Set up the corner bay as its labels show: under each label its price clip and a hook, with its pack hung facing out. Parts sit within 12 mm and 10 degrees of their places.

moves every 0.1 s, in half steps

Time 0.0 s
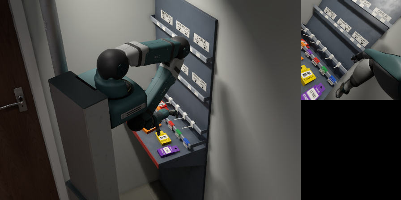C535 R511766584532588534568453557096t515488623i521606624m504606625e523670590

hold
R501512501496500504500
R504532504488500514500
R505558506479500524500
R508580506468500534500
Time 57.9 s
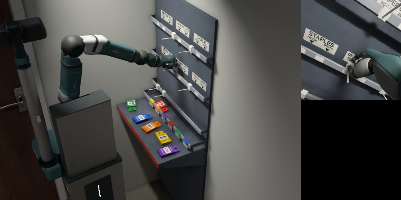C535 R519739667526590536588463528000t521558616i522581625m506543574e414666594

R500514500
R500520500t503507495
R500524500t504507495
R500524500t504507496
R500520500
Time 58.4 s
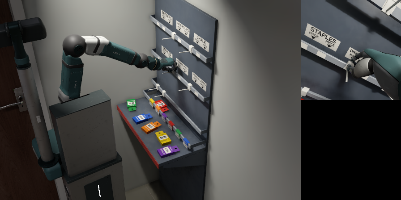C535 R519744667526589536588463528000t523558616i522581625m506543574e415666595

Rt502505497
R501504499t501504498
hold
hold
Rt499500500i500507500
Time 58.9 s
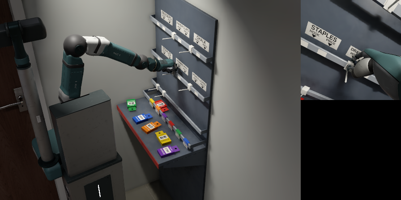C535 R519745667526589536588463528000t523557617i522581625m506543574e416667596

hold
Rt498500500i499507500
Ri500507500
Ri500503500
hold
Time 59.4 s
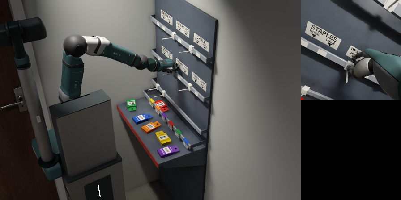C535 R519745666526589536588463528000t522556617i522591625m506543574e416667596

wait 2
Rt500501499
hold
Rt501501500
Rt501501500
hold
R497500500
R496498498
R496488498
R494478500
R481474503501498501500
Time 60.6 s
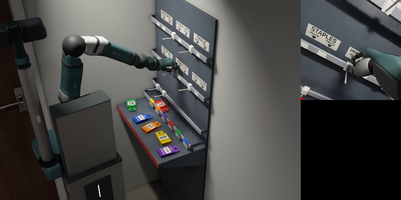C535 R518743666526590536588463528000t523557617i522591625m506543574e414666595

R461478511503496503500
R435500521508494506500
R419526532511494509500
R433560542512494511500i499500500
R458586549509494510500
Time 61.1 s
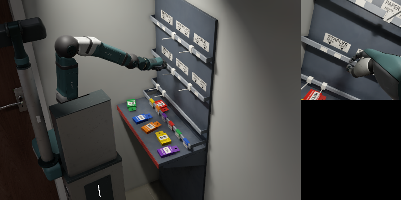C535 R503746672519588544589466530000t523557617i522591625m506543574e409665592

R477602550508496509500
R483604550508496509500
R485602549508498509500
R486600547508498509500
R489584539507498507500
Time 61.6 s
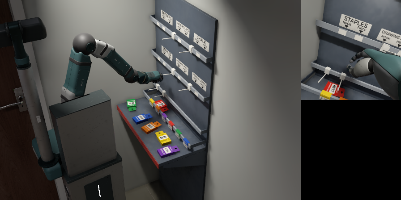C535 R498773685511586550591471530000t523557617i521591625m506543574e425671608

R491560529504498504500
R495530515
R498510507
hold
hold
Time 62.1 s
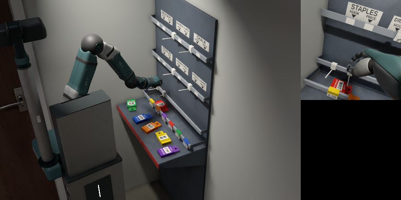C535 R497781689509585552591472530000t523557617i521591625m506543574e430675614

B501500500
B510500500
B524500500
B537500500
B541500500
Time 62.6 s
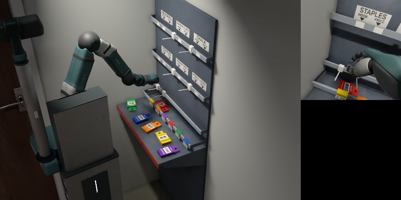C535 R491781699509585552591472531000t523557617i521591625m506543574e426675622

B533500500
R502500496 B517500500
hold
hold
hold
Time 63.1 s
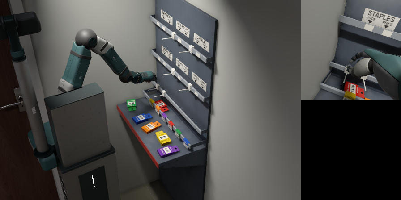C535 R488781704509585552591472530000t523557617i521591625m506543574e421675629

hold
hold
hold
R518510508
R536520516500502500500
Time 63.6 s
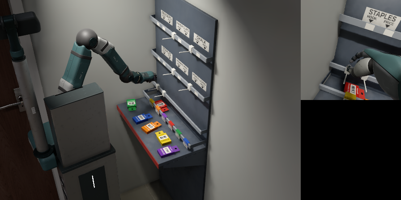C535 R490782705509585551591472530000t523557617i521591625m506543574e422675630

R544524519500504500500
R539520519
R523512511
hold
hold
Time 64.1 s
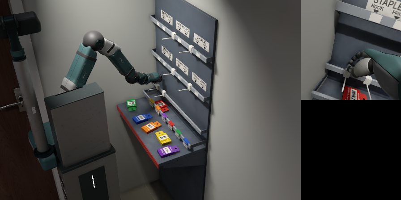C535 R497786708510585551592472529000t523557617i521591625m506543574e428680635

hold
hold
Rt497493503i500495500
Rt496490505
Rt497490505
Rt498493503
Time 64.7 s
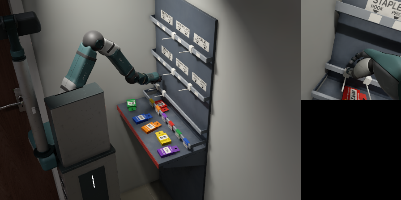C535 R497786708510585551592472529002t519548621i521586625m506543574e428680634

Rt499496502
Rt499497501
hold
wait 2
R504516502
R508534503
